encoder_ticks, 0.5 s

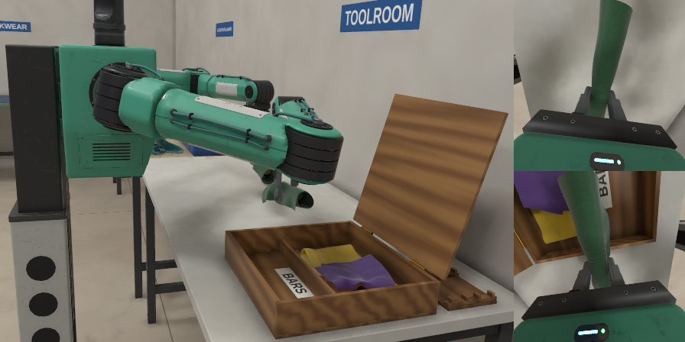R joints 78 42 -82 121 82 -94 -12, 477 -146 1023, 0 0 -100, -100 0 0, 31. L joints 84 47 -86 118 86 -91 -19, 502 188 1039, 0 0 -100, 100 0 0, 31. Torso joints 710. Base. Camera 36 -1281 1378, 29 92 -24, 96 -29 4
2935,2527,1116,3426,2978,974,1914,31,3005,2588,1068,3394,3027,1011,1827,31,710,0,0,2048

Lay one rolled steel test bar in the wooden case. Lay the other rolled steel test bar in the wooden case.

2936,2528,1119,3428,2981,975,1915,22,3007,2589,1070,3396,3029,1010,1828,21,710,0,-24,2048
